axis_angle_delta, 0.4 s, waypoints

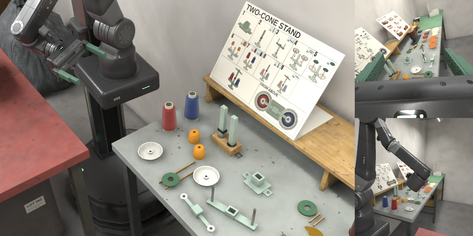R 360 -225 1142, 93 37 -7, 35 -91 -24, 110. Base. Camera 1402 -588 1888, -63 41 -66, 55 84 -1

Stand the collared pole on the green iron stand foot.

position: 0.0 0.0 0.0; rotation: -0.64 -0.76 -0.12 0.1
base: 6.8 -0.4 4.3
